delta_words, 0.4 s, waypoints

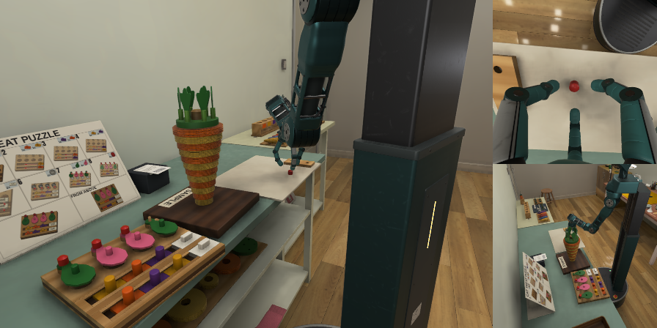R 162 371 1153, 0 100 0, -81 0 -58, 59, tips 0 -37 153, 33 19 152, -32 19 152. Base. Camera 1185, -1 30 95, 100 3 0

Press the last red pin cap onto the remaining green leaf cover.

R right 1 down 28 away 1 tipaway 0 close 14t500508500i494497500m506497500 B500500501
